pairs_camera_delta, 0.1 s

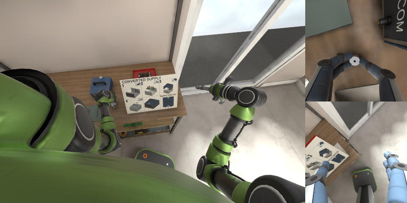R 315 -40 678, 9 4 100, 86 50 -10, 126, tips 0 -75 146, 12 74 147, -12 74 147. L -325 17 1053, -1 49 87, 21 -85 48, 15, tips 0 15 144, 12 -16 146, -12 -17 145. Base. Camera 1824, 0 -46 -89

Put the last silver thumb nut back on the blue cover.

R: position x=+0 y=+0 z=+0 rotation rx=+0.1 ry=+0.0 rz=+0.0 index index_x=+0 index_y=+0 index_z=+0 middle middle_x=+0 middle_y=+0 middle_z=+0 | L: position x=-1 y=-15 z=-26 rotation rx=+0.0 ry=-0.1 rz=-0.2 grip=-14 thumb thumb_x=+0 thumb_y=-9 thumb_z=-3 index index_x=+0 index_y=+8 index_z=-2 middle middle_x=+0 middle_y=+7 middle_z=-2 | base forward=+0 left=+0 turn_left=+0.0
